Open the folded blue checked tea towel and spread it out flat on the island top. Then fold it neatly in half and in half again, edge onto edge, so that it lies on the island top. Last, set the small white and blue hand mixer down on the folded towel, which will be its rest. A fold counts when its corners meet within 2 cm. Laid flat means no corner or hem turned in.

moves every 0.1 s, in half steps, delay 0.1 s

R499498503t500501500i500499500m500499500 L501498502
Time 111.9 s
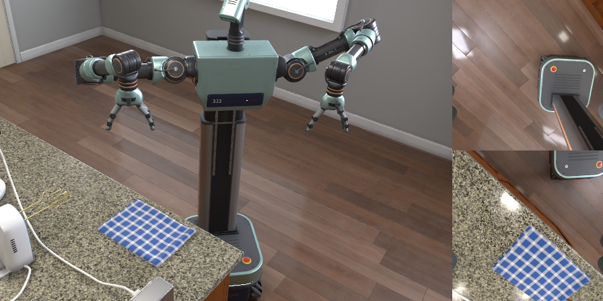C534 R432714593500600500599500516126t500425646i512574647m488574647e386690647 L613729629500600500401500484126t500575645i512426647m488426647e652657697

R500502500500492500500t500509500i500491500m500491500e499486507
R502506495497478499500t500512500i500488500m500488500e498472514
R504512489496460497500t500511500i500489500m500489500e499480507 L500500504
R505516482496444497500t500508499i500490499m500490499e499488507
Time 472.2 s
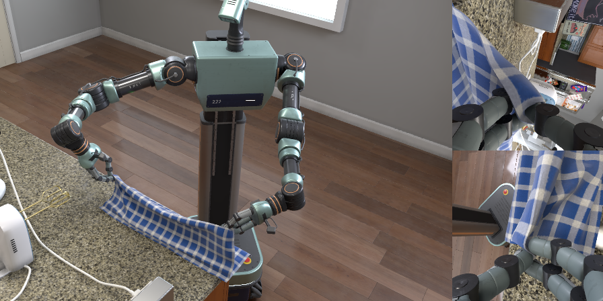C534 R414756576548584523464543417000t500496644i512509645m488504648e390714643 L518753512411529464482407469000t500504645i512495648m488496647e574725612

R521532530514502489500 L523532533491514491500
R520532528512502492500 L520532532491512491500
R520532528511502495500 L521534534491510491500
R519532526511502495500 L520534532489510492500
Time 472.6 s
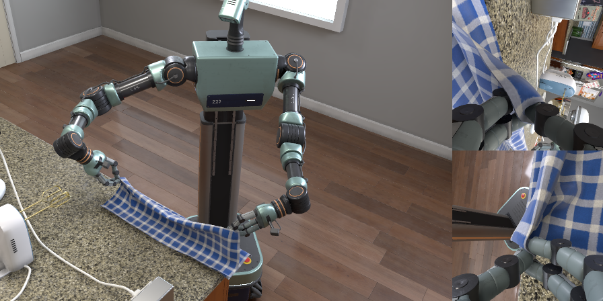C534 R419763582555578531467554423000t500496644i512509645m488504648e391719644 L522761518411533470473407477000t500504645i512496648m488496647e576731615

R517532525510502497500 L521536530489508492500
R517534525506500499500 L521538530489508492500
R516532523505500502500 L518536529489506492500
R516532523506502504500 L518536529489504492500
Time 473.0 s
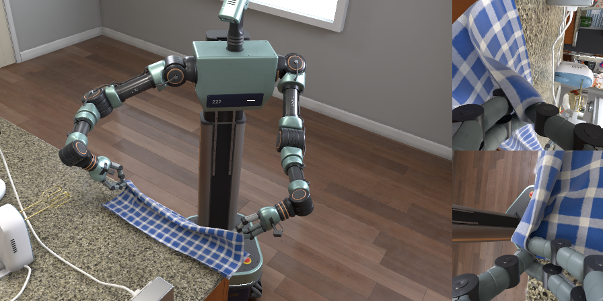C534 R422771587557575535467559427000t500496644i512509645m488504648e391722646 L527769524411537473466407486000t500504645i512496648m488496647e578738619

R516532523504502505500 L518540527488504490500
R515528522503500507500 L516536523489504492500
R513524518502500508500 L514532520490502494500
R509514514 L510522515491502495500
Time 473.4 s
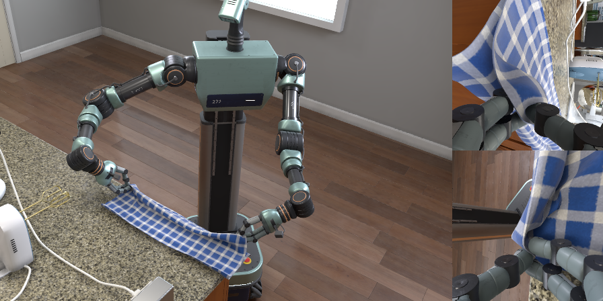C534 R425778591554575538464561429000t500496644i512509645m488504648e392725648 L530778529413540472460409494000t500504645i512496648m488496647e578745624

R503504507499500503500
hold
hold
hold
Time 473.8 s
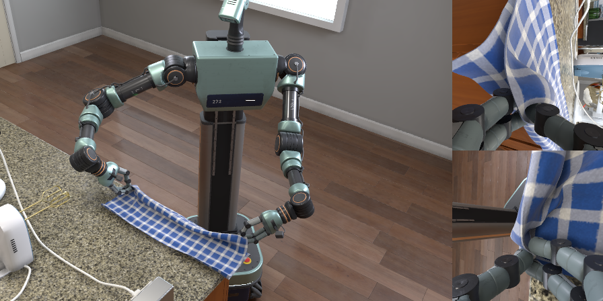C534 R426780592553576537463560429000t500496644i512509645m488504648e392725649 L531780530413541472458409497000t500504645i512496648m488496647e578748626

hold
hold
R501496502
hold
hold
R502498504
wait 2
R499492503 L503492501496500502500
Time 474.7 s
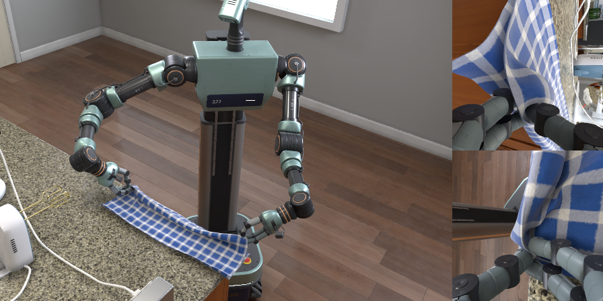C534 R426780591553576537463560429000t500496644i512509645m488504648e392725649 L531780530413541472458409497000t500504645i512496648m488496647e578748626

R496484500500502496500 L504484500492500502500
R492480502501504493500 L509480500488500503500
R492480506504502489500 L512480501483502506500
R495486507503502492500 L510484502485502505500
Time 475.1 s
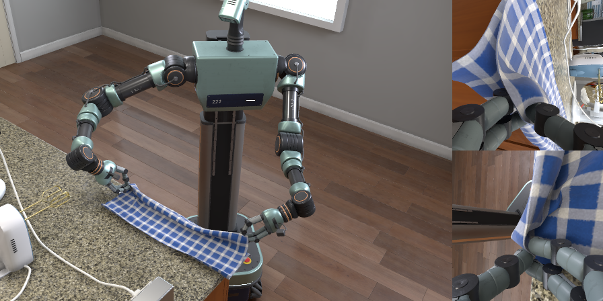C534 R424777591556574537464562430000t500496644i512509645m488504648e391723649 L531777529412537469460408503000t500504645i512496648m488495647e578748627

R498492505
R500496504499500498500
L504498503
hold
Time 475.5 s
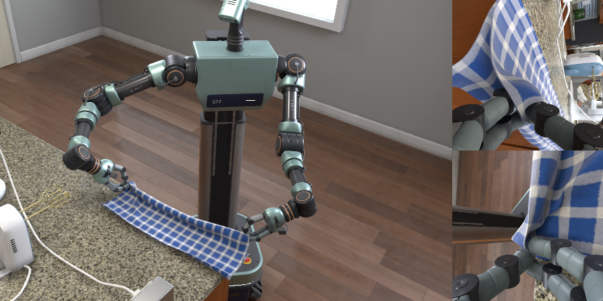C534 R424776592559572537466563431000t500496644i512509645m488504648e390722649 L532776529412534468462408508000t500504645i512496648m488495647e579749627

hold
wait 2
R505504506501500502500 L503502505502500499500
R507510510500500504500 L503508507505498497500
R508512512500498504500 L504510509505498497500
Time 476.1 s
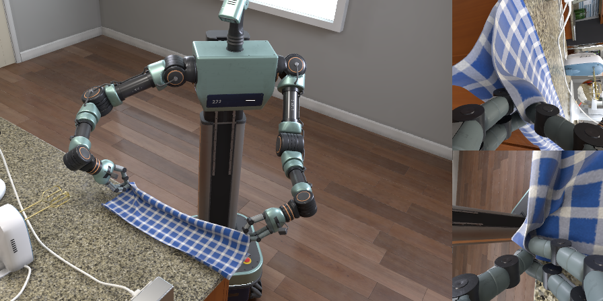C534 R424777592558572538466564431000t500496644i512509645m488504648e391722649 L533776529412535468461408507000t500504645i512496648m488495647e579749627

R505512511500498504500 L505510511506500499500
R507512510500498504500 L505510511506500499500
R506510508501500506500 L504508509504500500500
R505504506502500504500 L503504507
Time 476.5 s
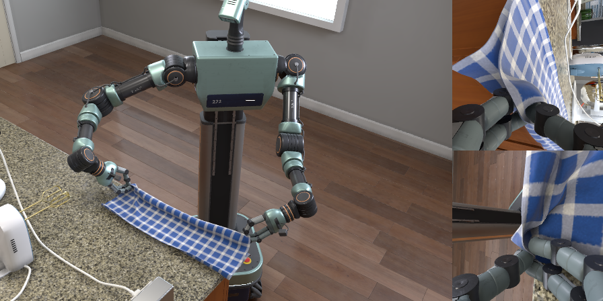C534 R425780594555574539464562430000t500496644i512509645m488504648e391723650 L533779531412537469460408502000t500504645i512496648m488495647e580750628

hold
L502498504500500500500
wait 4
Rt500507496m500490495 Lt500488494i500510494m500511495
Rt500500499i500501500m500498497 Lt500496497i500503497m500504497
Rt500488501i500508501m500510499 Lt500509500i500491499m500492499
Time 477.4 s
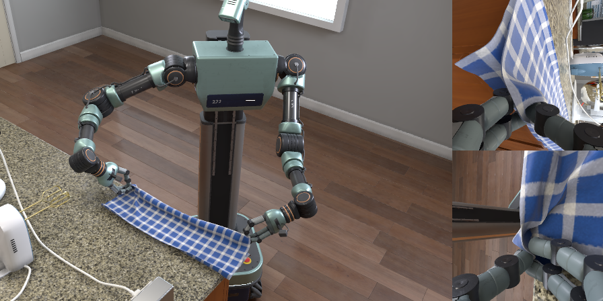C534 R425780594554574539464563431000t500496644i512509645m488504647e391724650 L534780531412538470460408501000t500504645i512496648m488495647e580750629

Rt500482502i500511502m500517500 Lt500516500i500485499m500487499
Rt500483502i500510501m500517500 Lt500517501i500486499m500486500
Rt500491501m500510500 Lt500510500i500491500
Rt500497500m500507500 Lm500496500
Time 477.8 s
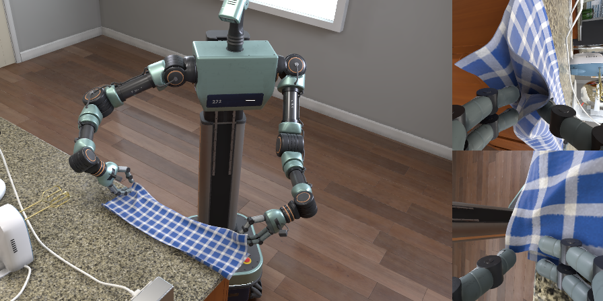C534 R425780594554574539464563431021t500479646i512519646m488516646e391724650 L534780532412538470460408501019t500519646i512483646m488483646e580750629

Rm500506501 L501498502i500499500
Rm500507501
Rm500507502 L501496502t500499500
R502498504m500508502
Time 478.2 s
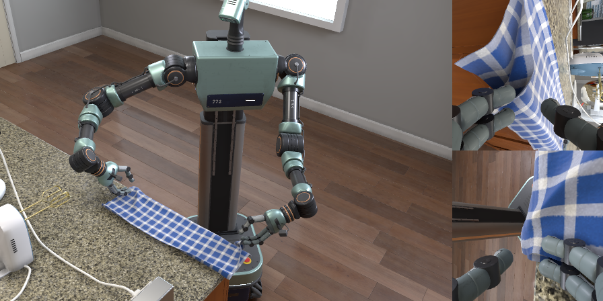C534 R425780594554575539464563431024t500478646i512521646m488518645e391724650 L534780531412537470460408501022t500521645i512481646m488481646e580750628

R503496507m500508502 L502494504
R503496507m500508502 L503494505
R504492509 L507492505
R503488510m500507502 L512490505
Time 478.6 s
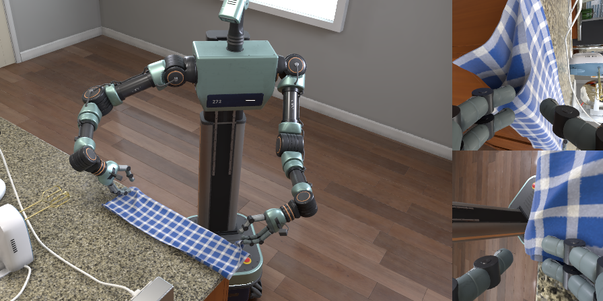C534 R426779594554575539463562431026t500478646i512521646m488521646e390722650 L534779532412538470460408501022t500520645i512481646m488481646e580751629

R500484509 L520490508
R496478506m500502501 L530488512
R493472503m500497499 L539488517
R491468500m500495499 L542488517
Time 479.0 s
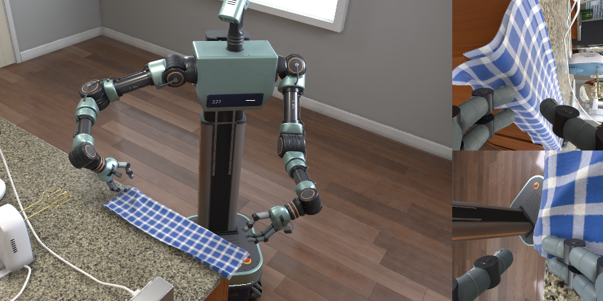C534 R425776595554575539464563431029t500478646i512521646m488527648e388716650 L539777533412538470460408501022t500520645i512481646m488481646e582752630

R491468495m500495499 L537490516
R492472493 L528492513
L514496506
hold
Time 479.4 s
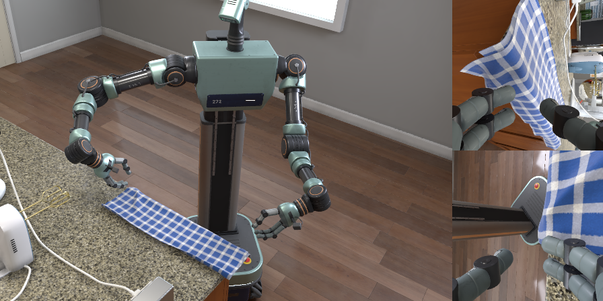C534 R423770593554575539464562431026t500478646i512521646m488522647e387712649 L545776536412538470460408501022t500520645i512481646m488481646e586754633

R502498504
hold
hold
hold
